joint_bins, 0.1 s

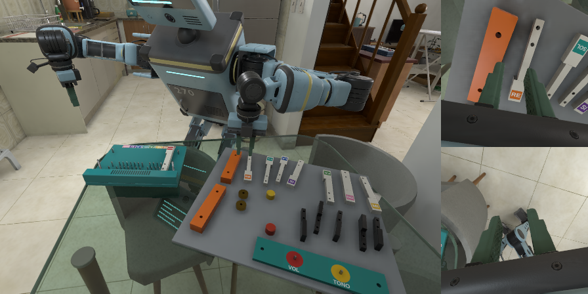R joints 140 74 -88 123 -78 101 78, 419 -351 137, -1 0 -100, -47 -88 0, 32. L joints 128 78 -85 139 -84 94 -103, 360 316 73, -1 0 -100, -28 96 0, 26. Torso joints 263. Base. Camera 940 481 479, -77 -33 -55, -41 91 2

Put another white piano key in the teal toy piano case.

128 128 128 128 128 128 128 74 124 131 126 129 124 125 125 61 128 128 128 128
